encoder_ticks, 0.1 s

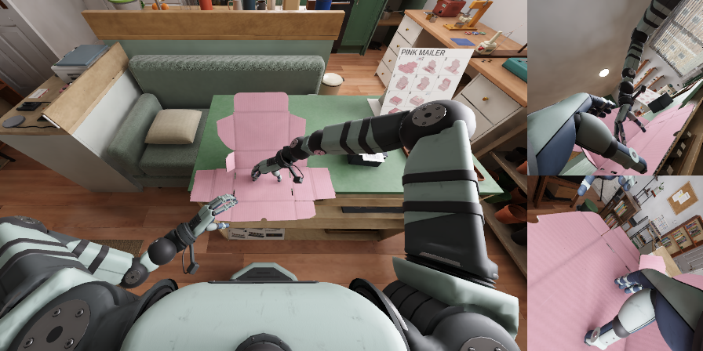R joints 111 18 38 96 3 -19 -89, 475 -13 863, 1 3 -100, 6 100 3, 81, tips 13 -8 103, 18 88 104, 3 90 106, -11 90 102. L joints 78 65 20 137 -65 -14 -129, 312 102 923, 40 -75 -53, -48 32 -82, 81, tips 13 11 103, 17 -89 104, 3 -89 106, -10 -90 102. Torso joints 722. Base. Head 0 57. Camera 118 0 1442, 54 0 -84, 0 -100 0
3310,2253,2485,3139,2087,1835,1033,81,13,-8,103,18,88,104,3,90,106,-11,90,102,2934,2787,2275,3609,1314,1893,584,81,13,11,103,17,-89,104,3,-89,106,-10,-90,102,722,0,0,2048,2047,2699

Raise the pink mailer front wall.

3299,2233,2480,3125,2105,1840,1044,81,14,-6,104,18,90,104,0,87,107,-11,90,102,2799,2711,2341,3561,1240,1850,425,81,13,10,103,18,-89,105,3,-89,106,-11,-90,102,721,0,0,2048,2047,2699
